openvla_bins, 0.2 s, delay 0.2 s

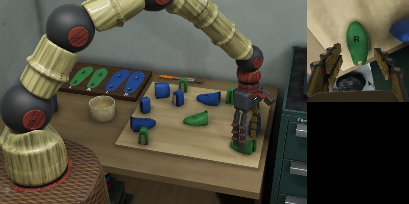R 302 112 1651, 6 87 48, 69 -39 61, 68. Base. Camera 1822, -2 -85 -53

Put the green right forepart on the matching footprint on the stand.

128 132 130 128 128 128 132 128 128 128
